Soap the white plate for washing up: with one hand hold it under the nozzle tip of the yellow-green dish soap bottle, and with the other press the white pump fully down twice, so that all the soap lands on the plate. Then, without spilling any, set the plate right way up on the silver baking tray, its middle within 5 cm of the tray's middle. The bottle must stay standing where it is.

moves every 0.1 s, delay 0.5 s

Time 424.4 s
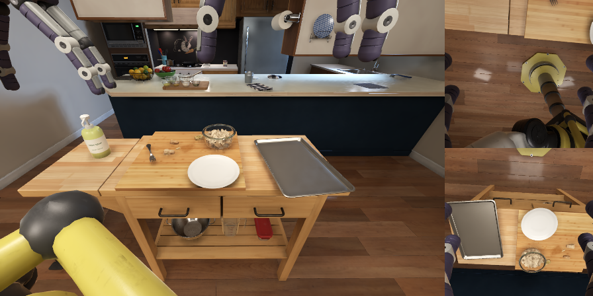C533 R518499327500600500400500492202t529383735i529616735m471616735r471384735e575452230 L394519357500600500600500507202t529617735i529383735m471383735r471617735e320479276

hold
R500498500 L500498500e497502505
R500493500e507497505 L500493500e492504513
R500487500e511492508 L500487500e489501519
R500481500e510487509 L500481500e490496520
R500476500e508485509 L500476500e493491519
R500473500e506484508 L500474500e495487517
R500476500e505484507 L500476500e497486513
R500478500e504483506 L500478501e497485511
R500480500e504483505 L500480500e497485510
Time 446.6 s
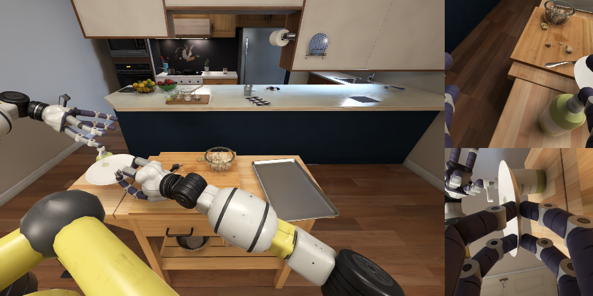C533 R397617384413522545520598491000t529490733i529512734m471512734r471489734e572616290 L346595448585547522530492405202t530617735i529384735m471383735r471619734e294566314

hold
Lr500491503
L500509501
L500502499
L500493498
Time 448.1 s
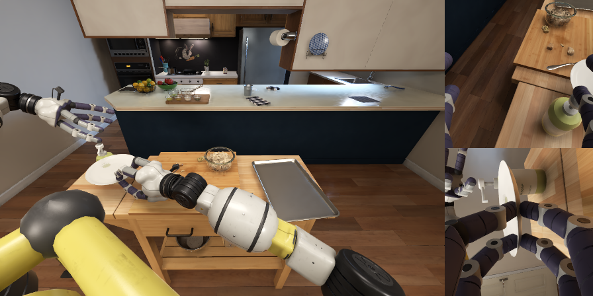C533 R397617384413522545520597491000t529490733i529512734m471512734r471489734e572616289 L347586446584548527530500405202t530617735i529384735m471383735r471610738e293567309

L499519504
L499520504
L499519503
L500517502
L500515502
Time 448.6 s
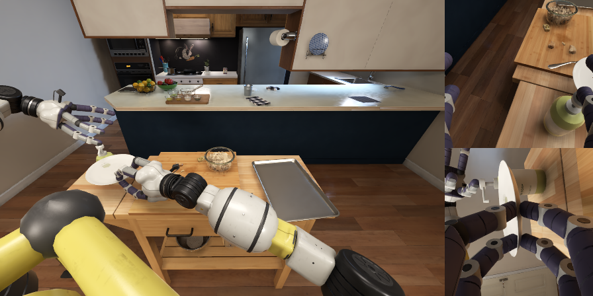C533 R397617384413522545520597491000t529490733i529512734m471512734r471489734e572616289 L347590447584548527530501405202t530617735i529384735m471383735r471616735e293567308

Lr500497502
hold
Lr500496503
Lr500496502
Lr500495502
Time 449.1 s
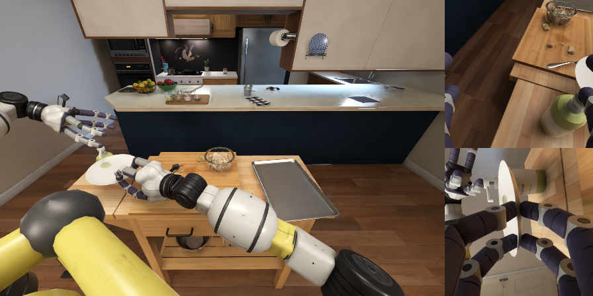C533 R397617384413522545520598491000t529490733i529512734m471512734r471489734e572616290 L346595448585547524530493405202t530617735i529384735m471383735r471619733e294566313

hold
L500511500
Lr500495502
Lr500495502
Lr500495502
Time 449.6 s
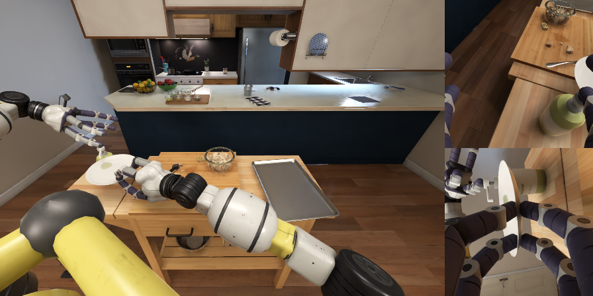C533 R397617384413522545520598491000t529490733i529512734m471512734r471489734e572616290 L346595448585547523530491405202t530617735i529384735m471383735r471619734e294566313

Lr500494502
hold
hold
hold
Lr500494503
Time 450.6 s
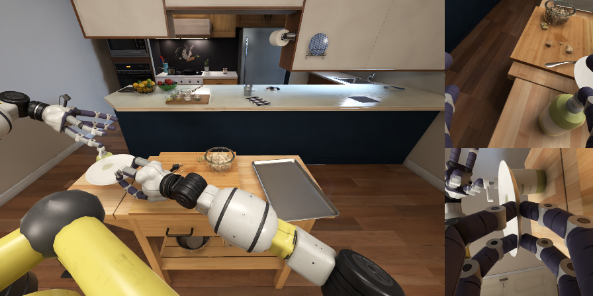C533 R397617384413522545520598491000t529490733i529512734m471512734r471489734e572616290 L346595448585548522530491405202t530617735i529384735m471383735r471618734e294566313

L500482497
L501476497
L502472497
L505472496504501502500r500502499
R503498498500500500500 L515478492503502504500r500505498e498500496
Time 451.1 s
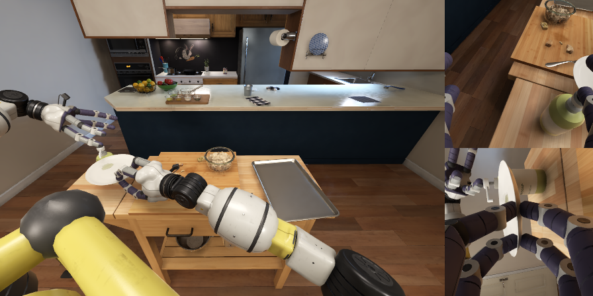C533 R397617384413522545520598491000t529490733i529512734m471512734r471489734e572616289 L346594447585548523530494405202t530617735i529384735m471383735r471617735e294566312

R506497497500500499500 L527485486503503507500e497501492
R511494495499500498500 L541494479503504511500e497500488
R517492495499500497500 L550500473503506514500
R525492497499500497500 L555505470503507515500
R532494501499500498500 L556506469503508515500
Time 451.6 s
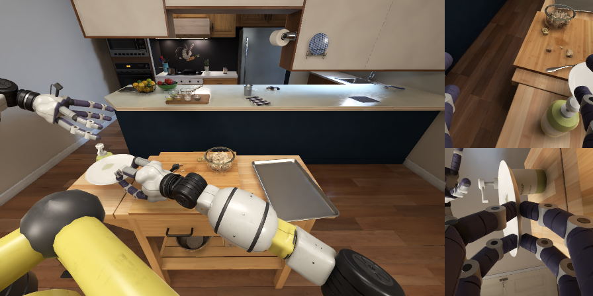C533 R397617384413522545520597491000t529490733i529512734m471512734r471489734e572616289 L348580445583550527530502405202t530617735i529384735m471383735r471613736e293565308

R537497503 L556506469502508515500
R540499506500499500500 L557506470501509515500e505495516
R542500508 L559508471500510515500e509499528
R542499509 L561509474500511516500
R541500508t501534480i499451469m499450468r499549468 L560510478500512517500
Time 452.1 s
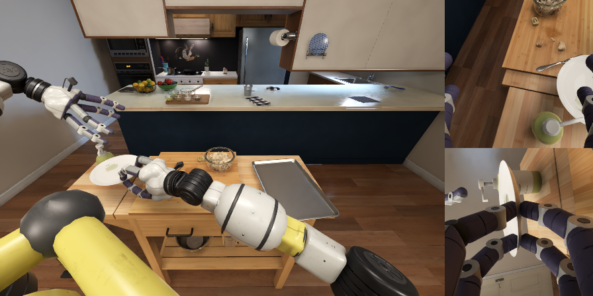C533 R407614382415528545526596488000t529490733i529512734m471512734r471489734e582612290 L372580432570567524520514403202t530617735i529384735m471383735r471616735e291563302

R542500508 L562512480499513518500
R540500508e531494491 L560512485497513518500
R535499508e526495492 L555511488497512517500
R531499506e523497492 L550511490497512515500
R531500505 L550512489496512515500
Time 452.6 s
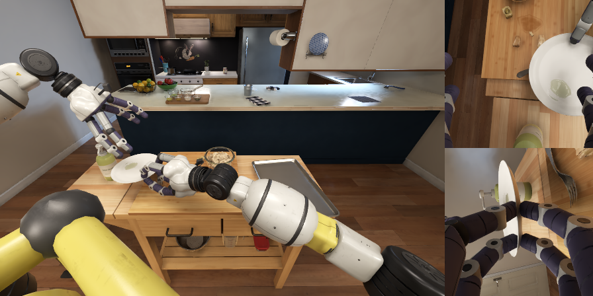C533 R428613385415529544527596488000t529490733i529512734m471512734r471489734e600608287 L401585417550585519500521402202t530617735i529384735m471383735r471616735e296560317

R532499506 L550512490496511515500e557498561
R535500507 L548514491496510515500e559493555
R538499507 L546516490496511514500e559494549
R538500506 L537519492496509511500
R533500506 L524520495497505507500
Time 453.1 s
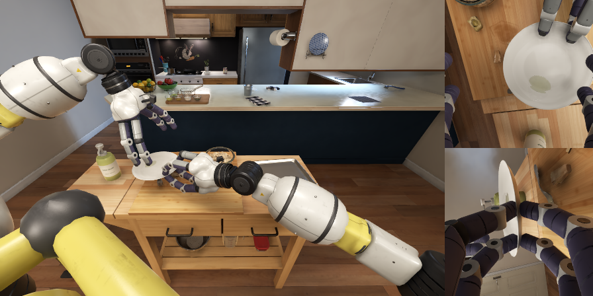C533 R445614388415529544527596488000t530490733i529512734m471512734r471489734e612606284 L427591409527596510476517404202t530617735i529384735m471383735r471616735e313561346

R523500504 L510516497499502503500
R513499503 L502511499500501500500
R507500502
R502499501 L499502500
hold
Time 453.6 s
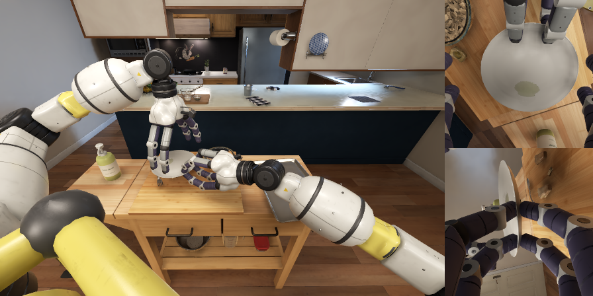C533 R464613392415529544527596488000t530490733i529512734m471512734r471489734e622607278 L449599404502600501456502410202t530617735i529384735m471383735r471616735e342559373

hold
L500500500
hold
hold
hold
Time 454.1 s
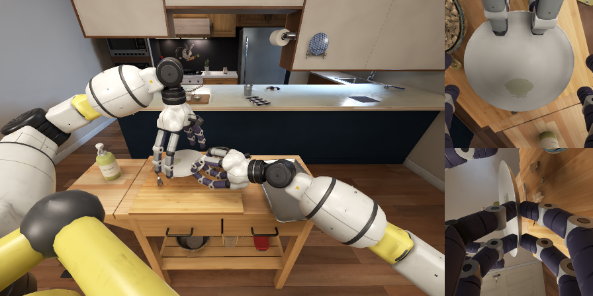C533 R471614393415529544527596488000t530490733i529512734m471512734r471489734e626608275 L452604403499600500454500411202t530617735i529384735m471383735r471616735e345561375

hold
hold
hold
hold
hold
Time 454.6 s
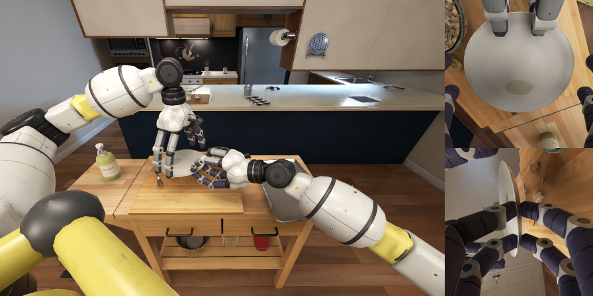C533 R471614393415530544527596488000t530490733i529512734m471512734r471489734e626608275 L452604403500600500454500411202t530617735i529384735m471383735r471616735e345561375

hold
L500504499
L500509499
L500514500
L500516500
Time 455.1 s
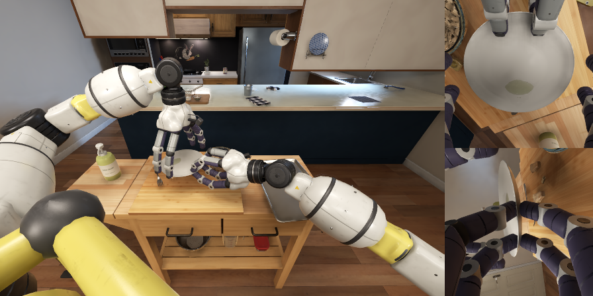C533 R471614393415530544527596488000t530490733i529512734m471512734r471489734e626608275 L452604403500600500454500411202t530617735i529384735m471383735r471616735e345561375

L500513500
L500508500
L500504500
hold
hold
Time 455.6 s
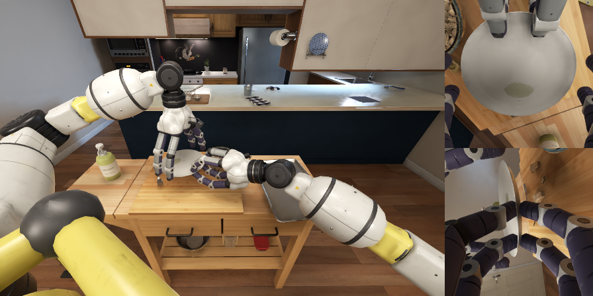C533 R471614393415530544527596488000t530490733i529512734m471512734r471489734e626608275 L452608403499600500454500411202t530617735i529384735m471383735r471616735e344563374

Lt499494500i500505500m500506500r500495500
Lt499488500i500511500m500512500r500488500
Lt500489499i500511499m500510499
Lt500492499i500510499m500510499r500490499
Lt500502501i500503501m500504501r500495501
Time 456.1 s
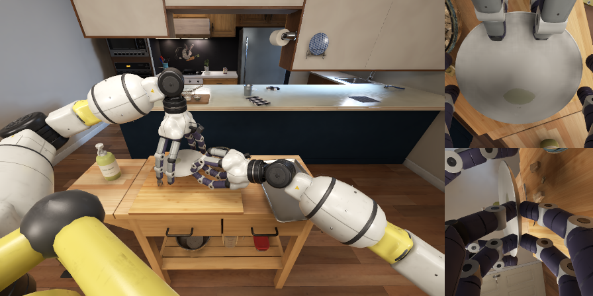C533 R471614393415530544527596488000t530490733i529512734m471512734r471489734e626608275 L452612403499600500454500411202t530617735i529384735m471383735r471616735e344563374

Lt500492504i500517505m500519505r500481505
Lt500481506i500532507m500533507r500466507
Lt500477505i500536505m500537506r500461506
hold
Li500534504r500461505
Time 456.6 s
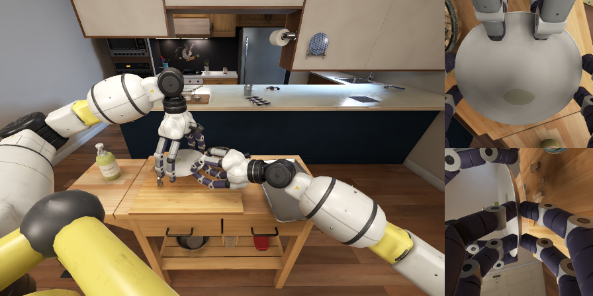C533 R471613393415529544527596488000t530490733i529512734m471512734r471490734e626608275 L452612403500600500454500411184t529606734i529396734m471394734r471606734e344563374

hold
hold
Rt500518491i500473487m500472486r500527486
Rt500499500i500499500m500499500r500501500
Rt500498500i500502500m500502500r500498500 L500500499
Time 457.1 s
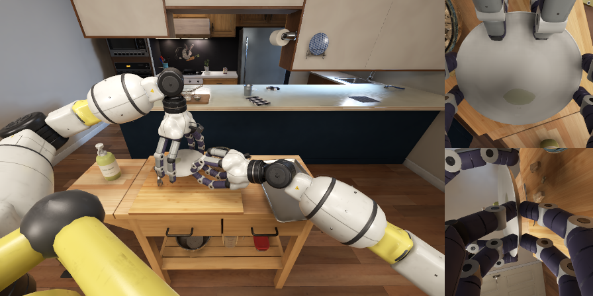C533 R471614393415529544527596488000t530490733i529512734m471512734r471490734e626608275 L452611403500600500454500411182t530606736i529398736m471397736r471605735e344563374

Rt500496500i500504500m500503500r500497500
Rt500492500i500508500m500507500r500491500
Rt500492500i500508499m500508499r500491500
Ri500506500m500507499
Ri500502500m500503500
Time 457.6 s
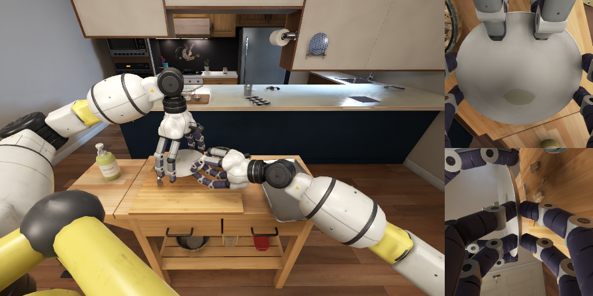C533 R471614393415529544527596488000t529488734i529513734m471513734r471489734e626608275 L452612403500600500454500411182t530606736i529398736m471397736r471605735e344563374

R502500499t500499501i500500501m500500501
R506498497
R513496493t500495500i500504500m500504500r500495500
R522492488t500495500m500504500
R530490481
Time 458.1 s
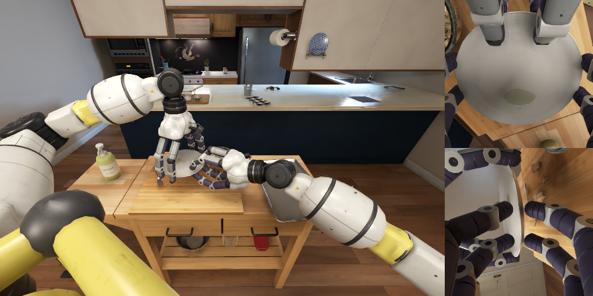C533 R471613393415529544526596488018t530479734i529523734m471523734r471479734e626609275 L452612403500600500454500411182t530606736i529398736m471397736r471605735e344564374

R535489473
R536490464 L504499501
R537491456 L510499502
R536492451 L521499504500499500500r501460506
R536492446e541498456 L535499507500498500500
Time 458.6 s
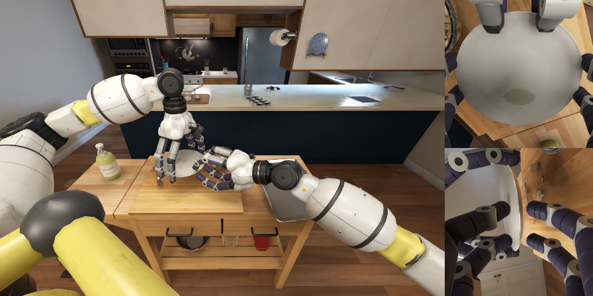C533 R477612390415529545526596488026t530474734i529525734m471526734r471475734e631608272 L452612403500600500454500411182t530606736i529398736m471397736r471605735e344563374

R535492444t500488500i500512500m500512500r500488500e540497453 L548499508
R535492444t500476500i500524500m500524500r500476500e537497451 L557499506500498501500
R535493443t500468500i500534500m500533500r500467500e534499448 L561501502501498501500
R535493443t500476500i500526500m500525500r500474500e531499446 L562501497501498500500e555494520
R533493446e528498446 L563501493e551483516
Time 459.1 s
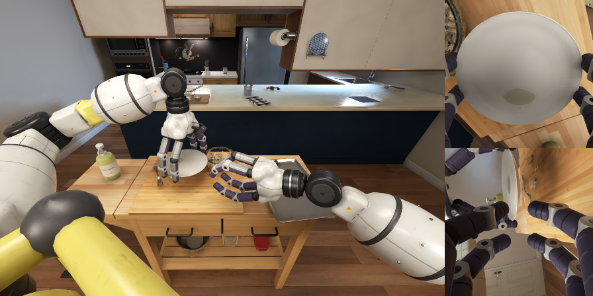C533 R496606371416529546526596488028t530473734i529527734m471527735r471473734e652607255 L456612404500600500455500411182t530606736i529398736m471397736r471605735e347564376

R529493453i500505500e522498451 L562501491502499499500e550483512
R521495464m500502500e516498461 L561501490502498499500e552490510
R514498476e509500474 L561502489e551489507
R507499487e504501487 L561502490501499498500e550481505
Re501501496 L563501489501499498500e552484502
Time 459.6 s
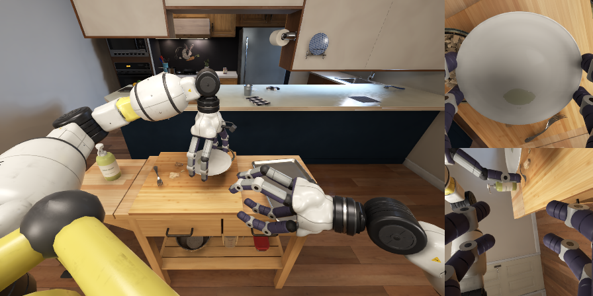C533 R515602341416528546526596489093t530440735i529559735m471558735r471442734e673604227 L485613406499600499459498409182t530606736i529398736m471397736r471605736e375563389

L561502490501499498500e551492500
L560507493501498498500e552499498
L559512497t499479504i501533505m501536505r501459505
L560515499502499498500
L557519501502499498500
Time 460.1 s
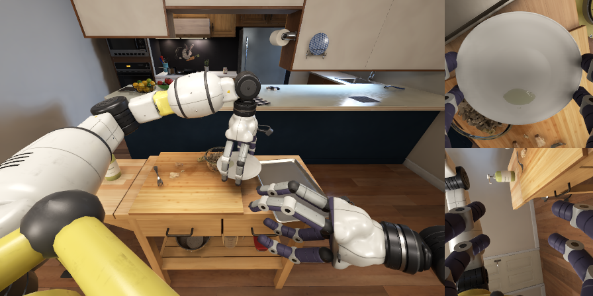C533 R525600324415528545526596489102t529436735i529563735m471563735r471436734e681603208 L522614400498600499462498408182t530606736i529398736m471397736r471605736e411553394

L555523503502499497500
L549525504502499497500
L539526503
L526525502
L513523502503499497500
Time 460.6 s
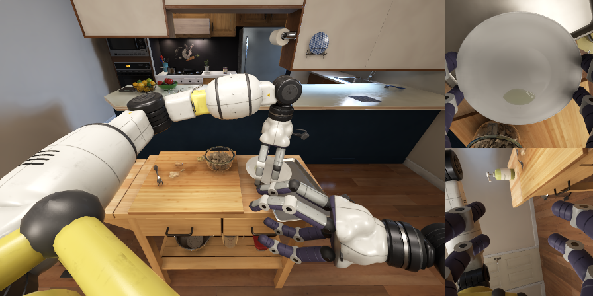C533 R525599324415529544526596488102t530436735i529563735m471563735r471436734e680602209 L554619398498600498465498406182t529606736i529398736m471397736r471605735e442553391

L504518501
L500513501
L499506501
hold
L499499500i501533504m501537505r501459505
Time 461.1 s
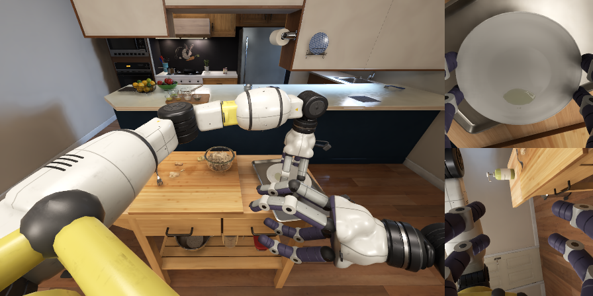C533 R525599324415529544526596488102t530436735i529563735m471563735r471436734e680602209 L575632399498600498466498406182t529606736i529398736m471397736r471605735e459560386

hold
hold
hold
hold
R501501500 L500498500
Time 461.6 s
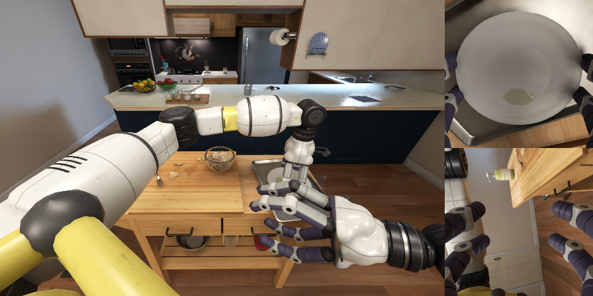C533 R525599324415529544526596488102t530436735i529563735m471563735r471436734e681602209 L575637399500600500467500406182t529606736i529398736m471397736r471605735e458562387

L500498500
hold
hold
hold
L500501500
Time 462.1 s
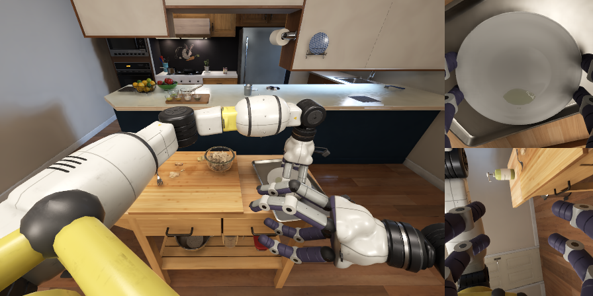C533 R525599324415529544526596488102t530436735i529563735m471563735r471436734e681603209 L575637399500600500467500406182t529606736i529398736m471397736r471605735e458562387

L500503500
L500505500
L500505500
L500505499
L500505499
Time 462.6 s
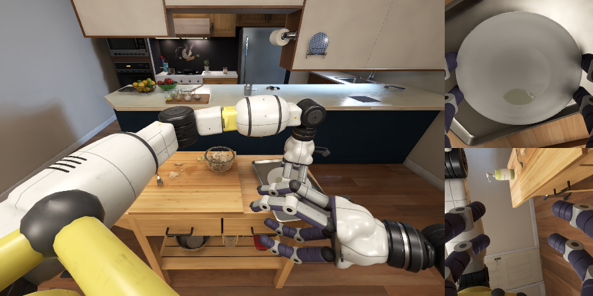C533 R526599324415529544526596488102t529436735i529563735m471563735r471436734e681603208 L575637399500600500467500406182t529606736i529398736m471397736r471605735e458562387

L500505500i501533504m501537505r501459505
L500500500i501533504m501537505r501459505
Li501532504m501537505r501458505
Li501532504m501537505r501459505
Li501532504m501537505r501458505
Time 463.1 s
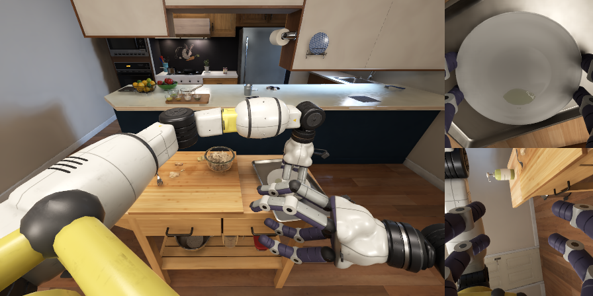C533 R525599324415529544526596488102t530436735i529563735m471563735r471436734e681603208 L575640399500600500467500406182t529606736i529398736m471397736r471605735e458563387

Li501533504m501537505r501459505
Li501532504m501537505r501458505
Lt499482503i501529504m501534505r501463505
Lt500492502i501513503m501515504r501483504
Lt500501500i500499500m500499500r500501500
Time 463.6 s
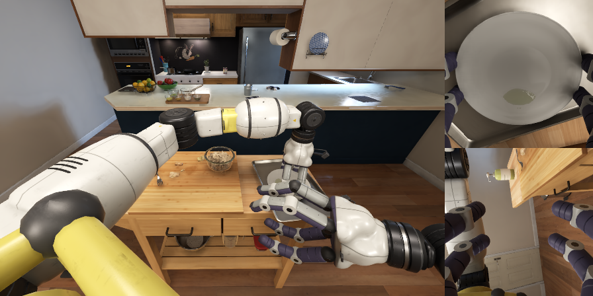C533 R526599324415529544526596488102t530436735i529563735m471563735r471436734e681603208 L575640399500600500467500406182t529606736i529398736m471397736r471605735e458563387

Lt500503500i500498500m500498500r500502500
Lt500504500i500496500m500496500r500504500
Lt500509499i500489500m500490500r500508500
Li500489500m500490500r500508500
Lt500504499i500493499m500494499
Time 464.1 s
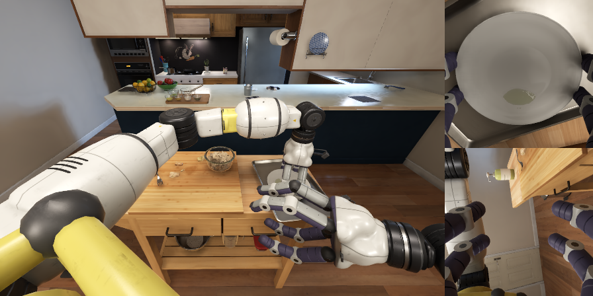C533 R526599324415529544526596488102t530436735i529563735m471563735r471436734e681603208 L575640399500600500467500406183t529606736i529398736m471396736r471605735e458563387

hold
L500498500
L500494500
L500486500
L499478500
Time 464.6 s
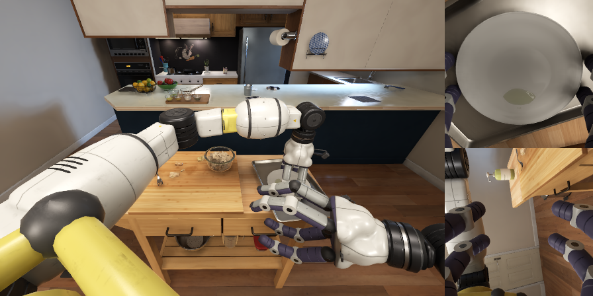C533 R526599324415529544526596488102t530436735i529563735m471563735r471436734e681603208 L575640399500600500467500406202t529617735i529384736m471384735r471616735e458563387

L497469499
L494463497
L490456496
L488453495
L487454495499500501500
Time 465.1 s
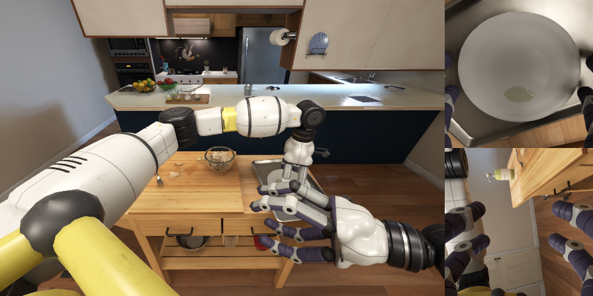C533 R526599324415529544526596488102t529436735i529563735m471563735r471436734e681603208 L575636399500600500467500406202t529617735i529383735m471383735r471617735e457560387

L488459495
L491470496
L494482497
L497491499
hold
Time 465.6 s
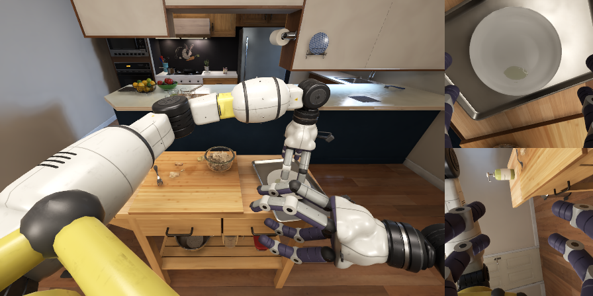C533 R526599324415529544526596489102t530436735i529563735m471563735r471436734e681603208 L571617397501600501467501406202t529617735i529383735m471383735r471617735e454552388

hold
hold
hold
hold
L500501500
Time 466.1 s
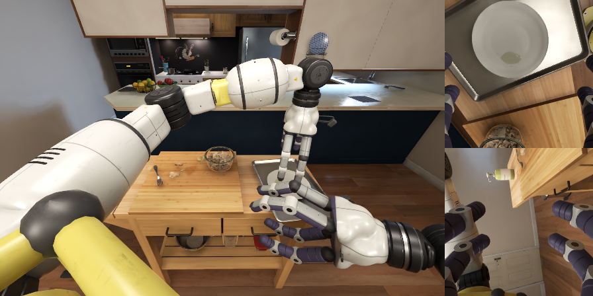C533 R526599324415529544526596488102t530436735i529563735m471563735r471436734e681603208 L567602395501600500467500406202t529617735i529383735m471383735r471617735e452545387

hold
hold
hold
hold
hold
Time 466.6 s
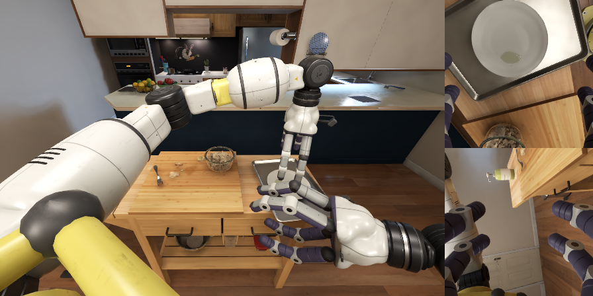C533 R526599324415529544526596488102t530436735i529563735m471563735r471436734e681603208 L567602395500600500467500406202t529617735i529383735m471383735r471617735e452545387

hold
hold
hold
hold
hold
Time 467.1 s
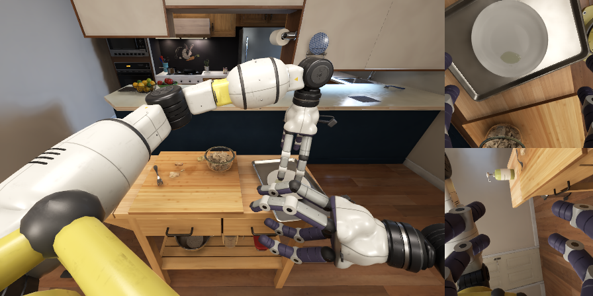C533 R526599324415529544526596488102t530436735i529563735m471563735r471436734e681603208 L567603395500600500467500406202t529617735i529383735m471383735r471617735e452545387

hold
hold
hold
hold
hold
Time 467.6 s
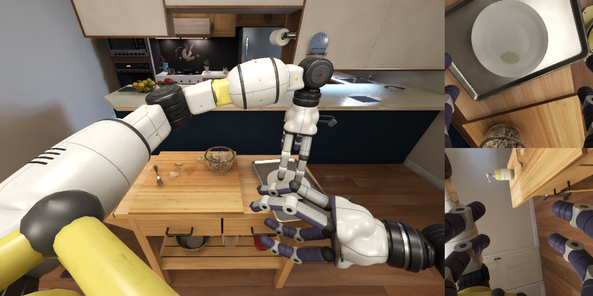C533 R526599324415529544526596488102t530436735i529563735m471563735r471436734e681603208 L567603395500600500467500406202t529617735i529383735m471383735r471617735e452545387

hold
hold
hold
hold
hold
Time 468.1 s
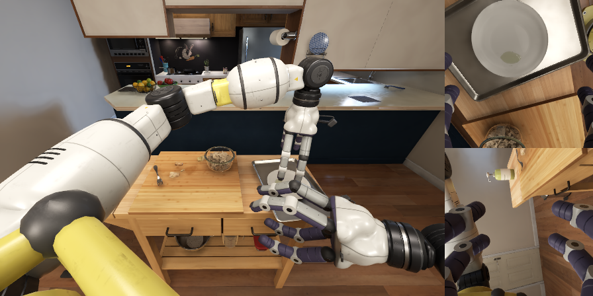C533 R526599324415529544526596488102t530436735i529563735m471563735r471436734e681603208 L567603395500600500467500406202t529617735i529383735m471383735r471617735e452545387

done
